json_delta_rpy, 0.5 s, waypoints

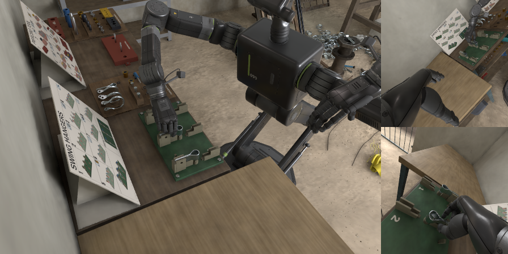R 518 -70 54, -3 6 -100, 31 95 5, 7, tips 15 31 124, 16 62 126, 7 44 68, -10 40 61, -22 41 56. L 326 367 311, 0 0 -100, -87 49 0, 96, tips 15 12 123, 21 -106 124, 4 -106 125, -13 -107 122, -28 -104 102. Base. Camera 999 546 861, -48 -52 -71, -75 67 2

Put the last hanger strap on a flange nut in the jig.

{"right": {"position": {"x": -0.5, "y": -0.4, "z": 11.0}, "grip": 0.08, "thumb": {"thumb_x": 0.1, "thumb_y": -0.6, "thumb_z": 0.0}, "index": {"index_x": -0.1, "index_y": 1.6, "index_z": 0.1}, "middle": {"middle_x": 0.1, "middle_y": -0.2, "middle_z": 4.6}, "ring": {"ring_x": 0.0, "ring_y": -0.1, "ring_z": 4.5}, "little": {"little_x": -0.2, "little_y": -1.1, "little_z": 3.3}}, "left": {"position": {"x": -0.1, "y": 0.0, "z": 0.0}}, "base": {"forward": -0.2, "left": 0.3, "turn_left": 0.0}}
